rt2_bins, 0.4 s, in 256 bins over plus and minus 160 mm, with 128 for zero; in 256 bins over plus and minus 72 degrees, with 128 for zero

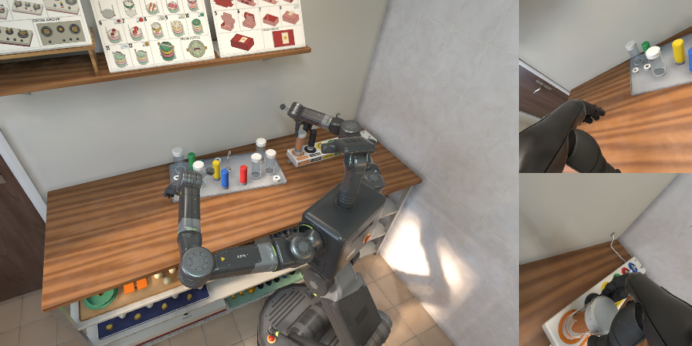R 587 -503 1011, -1 0 -100, 5 -100 0, 64, tips 15 7 124, 24 86 125, 6 87 125, -10 41 59, -22 40 54. L 511 340 1108, 0 0 -100, -100 0 0, 96, tips 15 12 123, 21 -106 124, 4 -106 125, -13 -107 122, -28 -104 102. Base. Camera -293 749 2064, 51 -53 -68, -70 -72 4

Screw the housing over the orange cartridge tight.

0 129 128 128 128 128 210 90 128 129 128 128 128 128 128 127 129 128 128 132 128 128 131 128 127 128 128 128 128 0 128 128 128 128 128 128 128 128 128 128 128 128 128 128 128 128 128 128
